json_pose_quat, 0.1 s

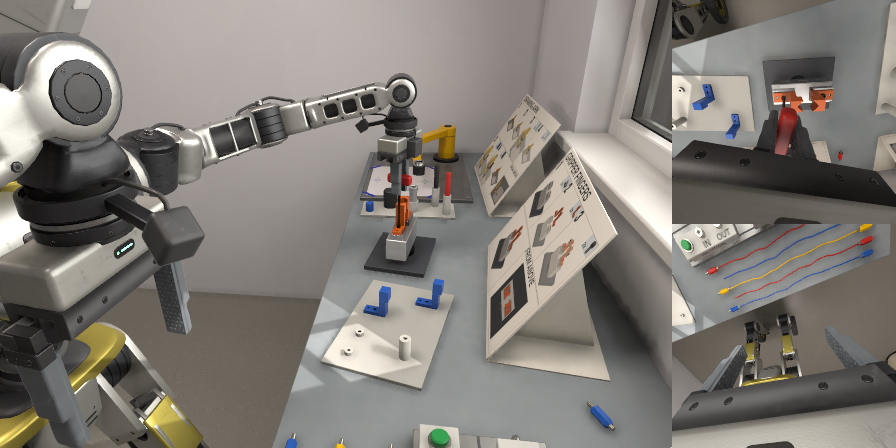R 320 -160 328, 0 0 -100, 0 -100 0, 110. L 392 587 196, 0 0 -100, 31 95 0, 17. Base. Camera 564 -375 577, -29 85 -43, 95 30 -4
{"right": {"position": [0.320, -0.160, 0.328], "rotation": [0.000, -1.000, 0.000, 0.000], "gripper": 0.110}, "left": {"position": [0.392, 0.587, 0.196], "rotation": [0.000, 0.159, 0.987, 0.000], "gripper": 0.017}, "base": [0.000, 0.000, 0.000]}

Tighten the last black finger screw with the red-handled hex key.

{"right": {"position": [0.320, -0.159, 0.328]}, "left": {"position": [0.392, 0.586, 0.192], "rotation": [0.000, 0.139, 0.990, -0.001], "gripper": 0.000}}
